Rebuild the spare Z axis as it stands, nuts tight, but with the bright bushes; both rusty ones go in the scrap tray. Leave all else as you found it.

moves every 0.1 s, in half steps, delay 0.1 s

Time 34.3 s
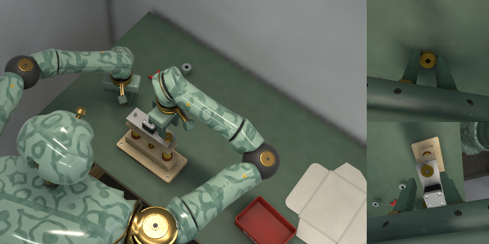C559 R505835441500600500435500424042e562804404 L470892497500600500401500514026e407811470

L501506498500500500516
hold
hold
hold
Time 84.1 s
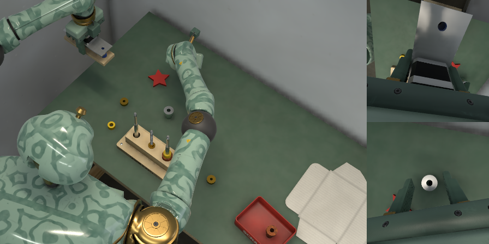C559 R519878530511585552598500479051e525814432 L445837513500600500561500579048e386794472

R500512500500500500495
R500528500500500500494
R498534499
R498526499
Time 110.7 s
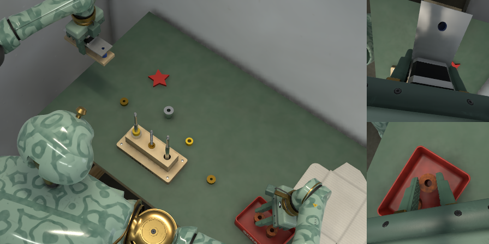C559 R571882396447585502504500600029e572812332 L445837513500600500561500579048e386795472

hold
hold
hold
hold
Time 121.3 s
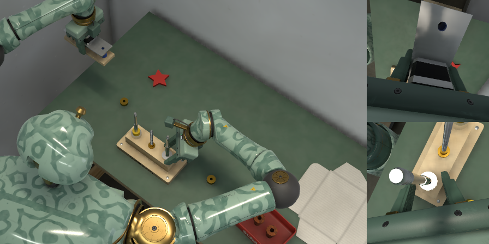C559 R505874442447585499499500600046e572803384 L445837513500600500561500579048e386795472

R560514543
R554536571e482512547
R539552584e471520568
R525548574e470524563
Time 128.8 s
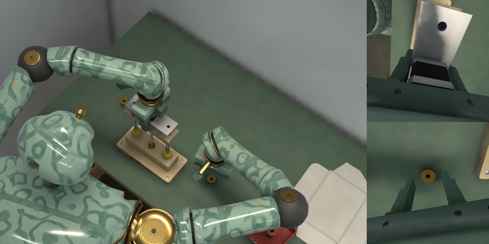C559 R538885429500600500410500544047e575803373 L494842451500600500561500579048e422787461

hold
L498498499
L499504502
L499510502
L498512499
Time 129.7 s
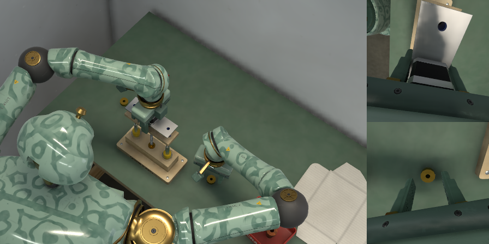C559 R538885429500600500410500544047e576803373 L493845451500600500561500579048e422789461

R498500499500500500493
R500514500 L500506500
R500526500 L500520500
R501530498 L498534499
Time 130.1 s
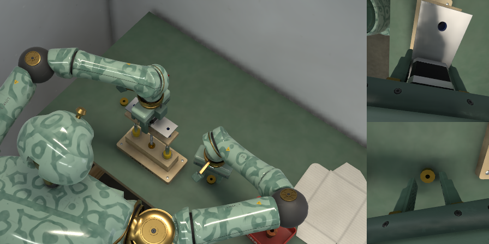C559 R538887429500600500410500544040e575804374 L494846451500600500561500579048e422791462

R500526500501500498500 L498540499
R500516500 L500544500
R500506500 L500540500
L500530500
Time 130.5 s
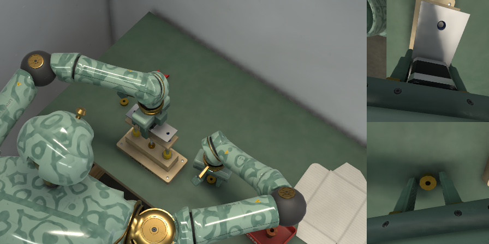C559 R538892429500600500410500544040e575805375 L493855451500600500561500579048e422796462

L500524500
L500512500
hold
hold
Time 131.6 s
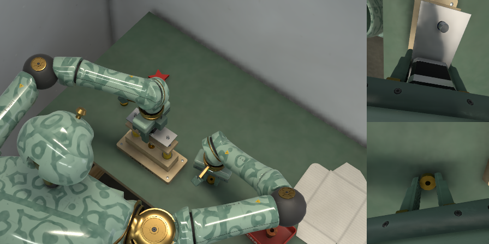C559 R539892429500600500410500544025e575805375 L494859451499600500561500579048e423798463

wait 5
R498500503
hold
hold
hold
L499504502498500499516
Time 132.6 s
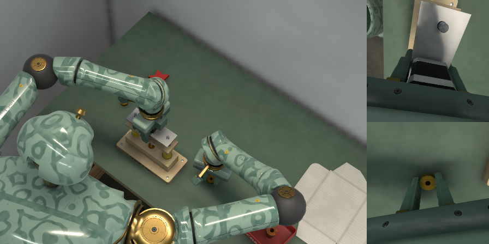C559 R538892430500600500410500544025e575805375 L494859451499600500561500579048e423798463

hold
hold
hold
L500486497
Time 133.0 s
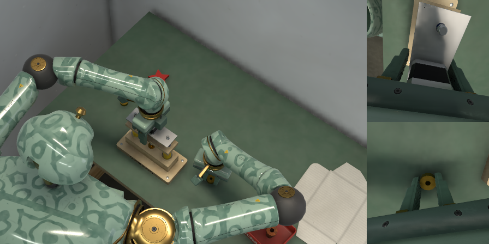C559 R538892430500600500410500544025e575805375 L493859451500600500561500579064e422799463

L500468497
R498488499 L501436498
R498464499 L500402500
R488430503500494500500 L498382499500498500500
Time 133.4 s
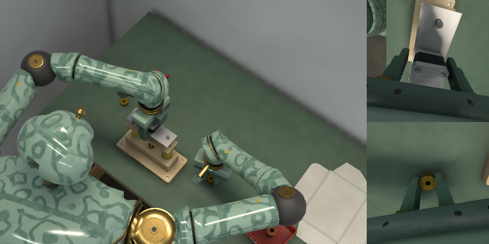C559 R538889430500600500410500544025e575804374 L494847451500600500561500579064e422791462

R471398508500486500500 L496382502500494500500
R454380515500478500500 L488410519500474500500
R440376520500472500500 L475454544500442500500
R433376522499468502500 L463488570500412500500
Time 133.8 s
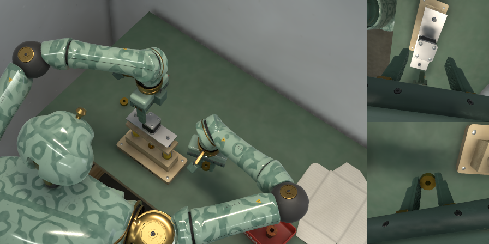C559 R530866433500600501405500531025e574794376 L491829455500600500543500590064e419778459

R429378524497466500500e470428547 L456506585500392500500
R425390526498468499500e462428554 L453512590500384500500
R416408529500472500500e453436562 L452516591500382500500
R418442529500480500500 L452532587501386498497
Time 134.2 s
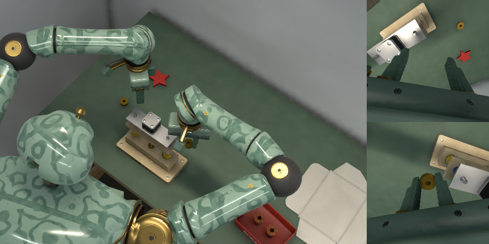C559 R515843438501600500400501508025e566780388 L482831474500600499463500593064e411774461

R431480526 L456558582501392498500
R455504516500496503500 L463586572500408500496e481542526
R480506507e495504514 L472608554500432500500e488560529
Re498500503 L482620537500452500495
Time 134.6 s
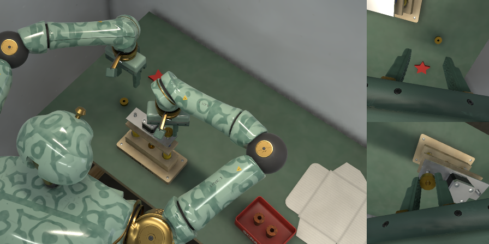C559 R504841442500600500400500503025e561778396 L474848489500600499414500550057e407781465

L484624528503460500500
L485626526503464500496
L487624528501466498500
L489606522501472498500
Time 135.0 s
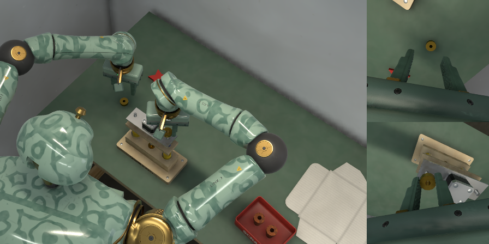C559 R504841442500600500400500503025e561778396 L471871494500600500404500527048e407791468

L492576514501480498500
L495542506501490498500
L499518502500496500500
hold
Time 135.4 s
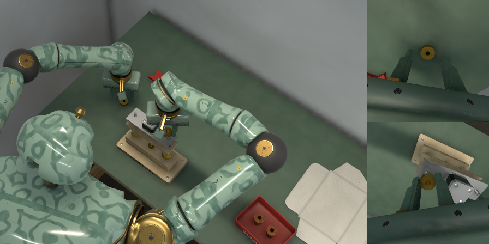C559 R504841442500600500400500503025e561778396 L469885497500600500401500514048e408802469

hold
hold
R500500500 L501512498502500501492
R502504501 L501526498
R503510500 L501532498e505516496
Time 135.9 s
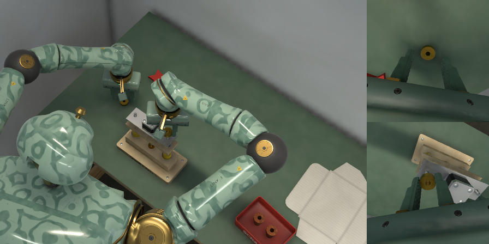C559 R504841442500600500400500503025e561778396 L470888497499600500401499514040e410805469

R501514498 L498526499e506512499
R500516500 L498516499e501508498
R500516500 Le501502498
R498510499
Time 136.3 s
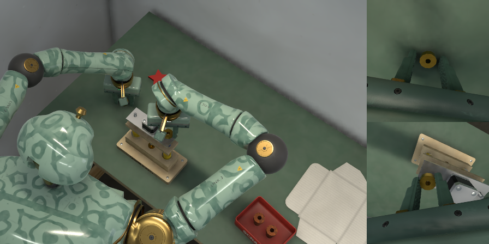C559 R505844442500600500400500503025e561779396 L470892497499600500401499514040e410807469

R500510497
hold
L500500500500500500460
hold
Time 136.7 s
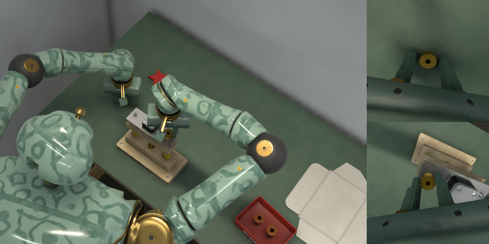C559 R505844442500600501400500503025e561779396 L470892497499600500401499514040e411806469

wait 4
R498506496
R496502495498500499500
R499502494
R502502494
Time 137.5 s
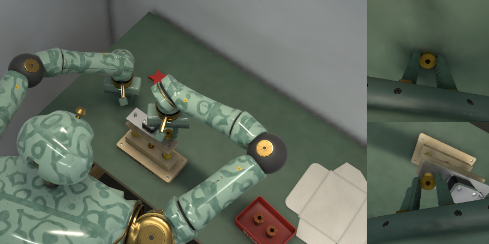C559 R505845442500600500400500503025e561779397 L470892497499600500401499514026e411806469

R504500498
R503498502
R504498505
R501498506
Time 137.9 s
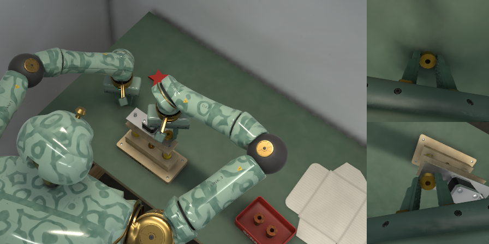C559 R505845442500600500400500503025e561779397 L470892497499600500401499514026e411806469

R500498507
R498498506
R495498504
R494498501
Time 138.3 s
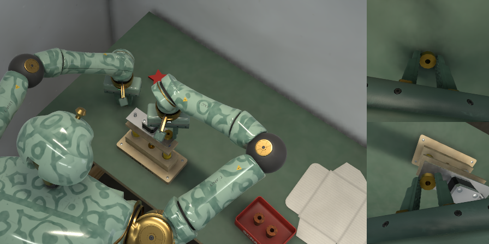C559 R505845442500600499400500504025e560779397 L470892497499600500401499514026e411806469

R496498499
R498498496
R501498496
R502498497
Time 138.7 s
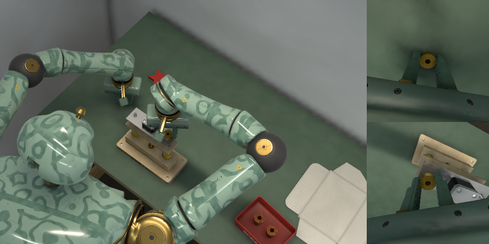C559 R505845442500600500400500503025e561779397 L470892497499600500401499514026e411806469

R502498501
R500500503
R499504502
R499506502
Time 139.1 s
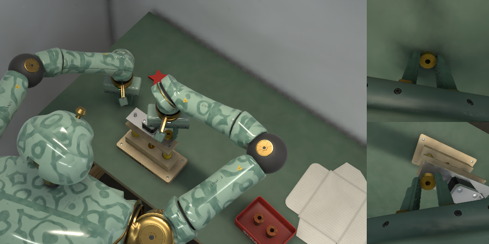C559 R505845442500600500400500503025e561779397 L470892497499600500401499514026e411806469

hold
hold
hold
R500506500 L498478499
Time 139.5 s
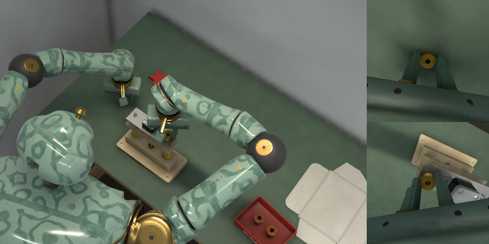C559 R505846442500600500400500504025e561780397 L470892497499600500401499514026e411806469

R500510500502508501500 L498454499
R500508500502550501500 L489420494498496499500
R500504503500596500500 L478394489498490499500e452432507
R500504503500618500500 L460384480500480500500e436422505
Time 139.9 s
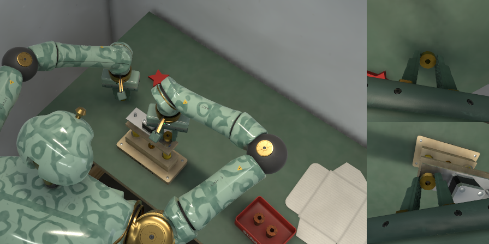C559 R505847442500600500407500537025e561781397 L468877496500600500401500510026e405796470

R500504503503624500500 L446386472500474500500e432412497
R500504503503624500500 L438388469497470500500
R502504501500626500500 L435390466497468500500
R502504501500626500500 L435394466497468500500
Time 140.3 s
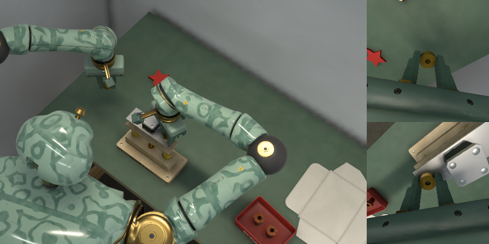C559 R505847442500600500470500595025e562784398 L456854490501600501401501490026e389778467

R502504501503626500500 L437400468497468500500e429438472
R502504501503624500500 L451422476499476502500e444462478
R502502501500624500500 L468448483499484502500
R500502500500624500500 L484474491
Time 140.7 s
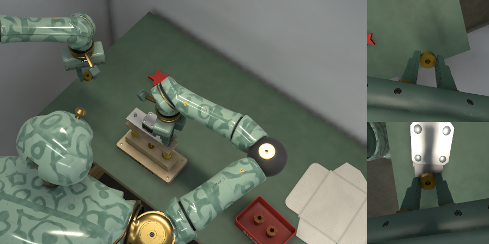C559 R505847442500600500556500583025e563787398 L445837485501600501404501473026e377768463

R500502500501624498500 L494492498499496502500
R500502500501624498500
R500502500501624498500
R500502500501624498500
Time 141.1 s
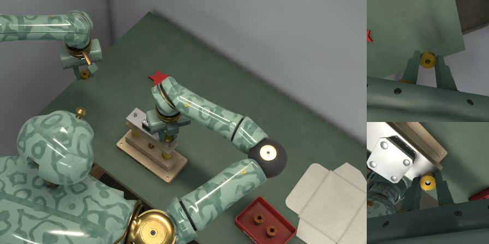C559 R505847442500600500598500519025e563790399 L445836485500600500404500471026e377767462

R500502500501624498500e499512504
R500502500501624498500
R500502500501626498500
R500502500501626498500
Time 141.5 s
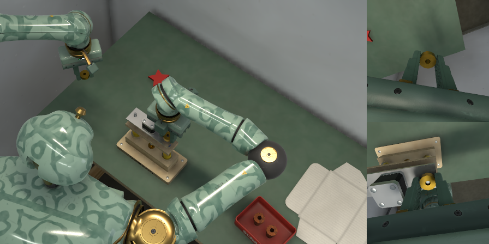C559 R505847442500600500568500427025e564794400 L445836485500600500404500471026e377767462

R500502500500624500500
R500502500500622500500
R500502500501624498500
R500502500501624498500
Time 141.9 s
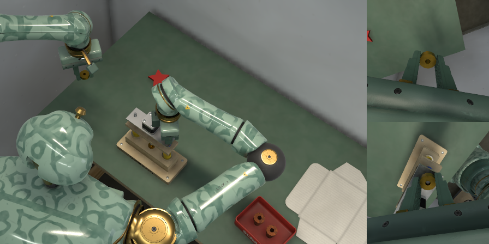C559 R505847442500600500485500401025e564799400 L445836485500600500404500471026e377767462

R499502502500616500510
R499502502502574501500
R498502499501528498500
R500500497501504498500
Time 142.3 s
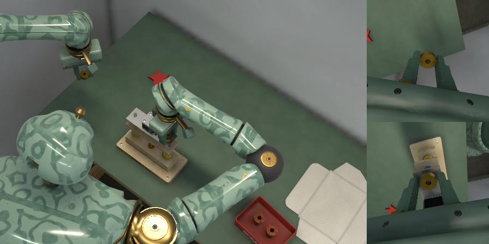C559 R505847442500600500435500424035e564802401 L445836485500600500404500471026e377767462

R500498497500492500500 L500498497
R500498500500450500500
R500500500500404500500
R498500499500382500500
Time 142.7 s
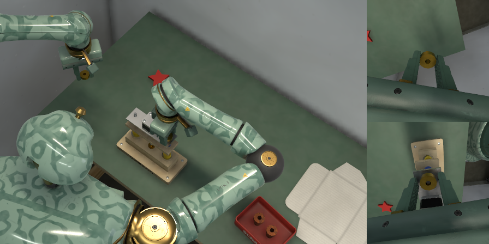C559 R505847442500600500465500406035e564800401 L445836485500600500404500471026e377767462

R500498497500378500500
R501498498500376500500
R500498500498378499500
R500498500498376499500
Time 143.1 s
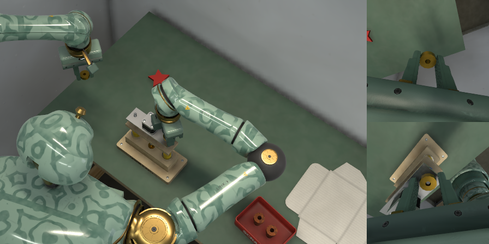C559 R505847442500600500551500414035e564796400 L445836485500600500404500471026e377767462

R498498499500376500500
R498500499500376500500
R501500498500378500500e499478494
R500498500500378500500
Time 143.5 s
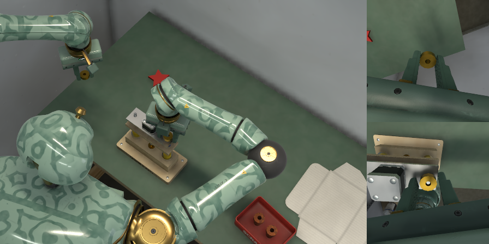C559 R505847442500600500599500487035e563791399 L445836485500600500404500471026e377767462

R500498500500378500500
R498498499500376500500
R500498497498378499500
R500498500498378499500
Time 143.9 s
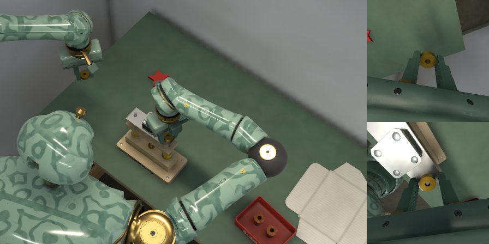C559 R505847442500600500572500569035e563788399 L445836485500600500404500471026e377767462

R500500500500376500500
R498500499499376502500
R500498497500378500500
R500498500500378500500e494482498
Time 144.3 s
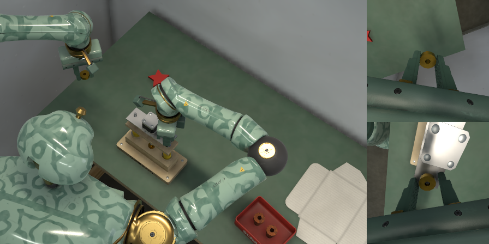C559 R505847442500600500492500600035e562785398 L445836485500600500404500471026e377767462

R500498500498376499500
R500498500498376499500
R500500497500378500500
R500500497500378500500
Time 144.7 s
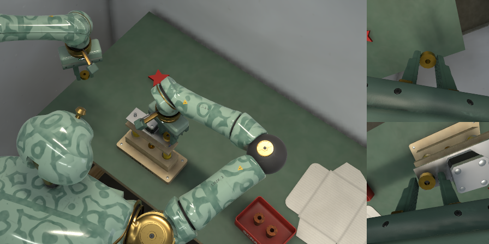C559 R505847442500600500417500556035e562782397 L445836485500600500404500471026e377767462

R500498500500384500465
R500498500500426500500
R500500500500472500500
hold
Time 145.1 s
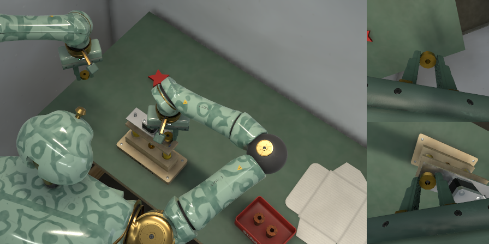C559 R505847442500600500400500503027e561781397 L445836485500600500404500471026e377767462

R501500498500508500500
R501500498500550500500
R501500498500596500500
R498500499500618500500e499506504
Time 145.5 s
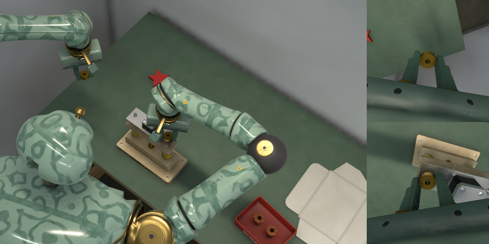C559 R505847442500600500407500538027e562782397 L445836485500600500404500471026e377767462

R498500499500622500500
R498500499500622500500
R498500499502624501500
R498500499502624501500
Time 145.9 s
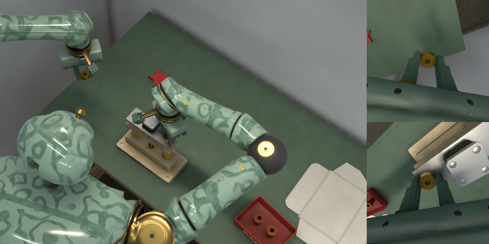C559 R505847442500600500471500596027e562784398 L445836485500600500404500471026e377767462

R497500500502622501500
R497500500502622501500
R497500500502622501500
R499500502503624500500
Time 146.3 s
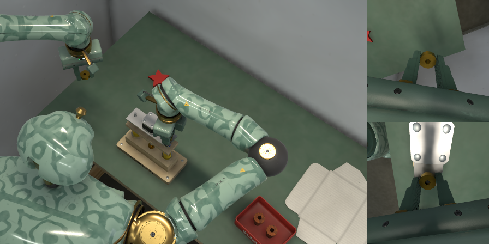C559 R505847442500600500556500583027e563787398 L445836485500600500404500471026e377767462

R498500503503624500500
R498500503503624500500e499510504
R498500503503622500500
R499500504501622498500
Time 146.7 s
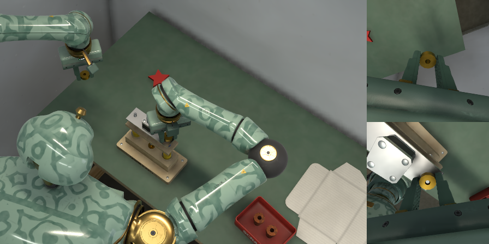C559 R505847441500600500600500508027e563790399 L445836485500600500404500471026e377767462

R500500503501624498500
R500500503501624498500
R500500503501624498500
R500500503501622498500
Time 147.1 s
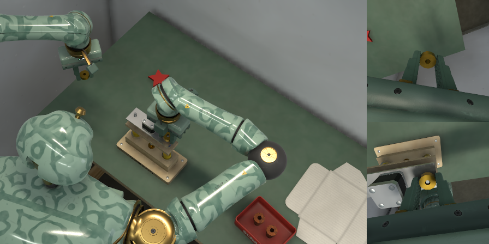C559 R505847442499600500568500427027e564794399 L445836485500600500404500471026e377767462

R500500503501622498500
R502500501501624498500
R502500501501624498500
R502502501501622498500
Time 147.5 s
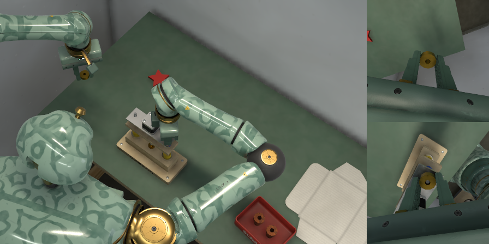C559 R504847442500600500485500401027e564799400 L444836485500600500404500471026e377767462

R502502501501614498510
R503500500500574500508
R501500498500528500500
hold
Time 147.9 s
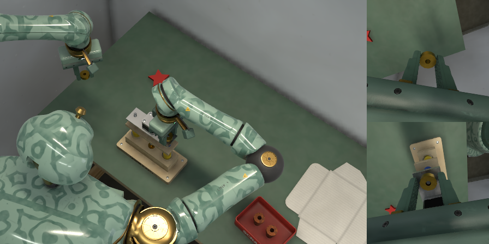C559 R505848442500600500436500424035e564802401 L445836485500600500404500471026e377767462

hold
R498500499500500500500
hold
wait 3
R500498500500450500500
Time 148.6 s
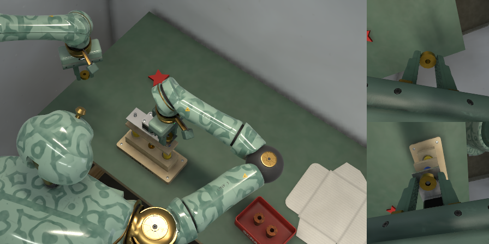C559 R505848442500600500435500424035e564803401 L445836485500600500404500471026e377767462

R501496498500400500500
R500496497500378500500
R500498497500378500500
R500500500500378500500
